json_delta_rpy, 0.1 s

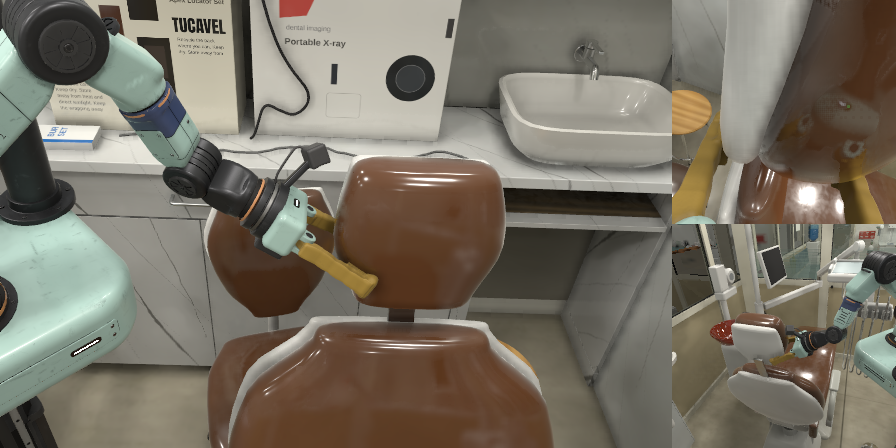R 262 383 1177, 66 55 -51, 70 -69 16, 86. Camera 618 -46 1678, -53 57 -63, 71 71 5

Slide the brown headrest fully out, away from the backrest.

{"arm": {"position": {"x": -1.2, "y": 1.8, "z": 7.1}, "grip": 0.77}}
